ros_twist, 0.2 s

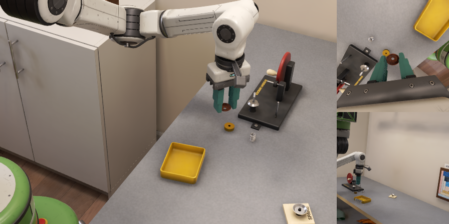R 688 226 109, 0 1 -100, -71 -70 -1, 31. Base. Camera 945 -782 914, -29 72 -63, 92 38 1

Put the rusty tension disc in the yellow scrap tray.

twist: {linear: {x: -0.080, y: -0.201, z: 0.000}, angular: {x: -0.03, y: 0.00, z: -0.53}}
gripper: {position: 0.029}
cmd_vel: {linear: {x: 0.000, y: 0.000}, angular: {z: 0.00}}
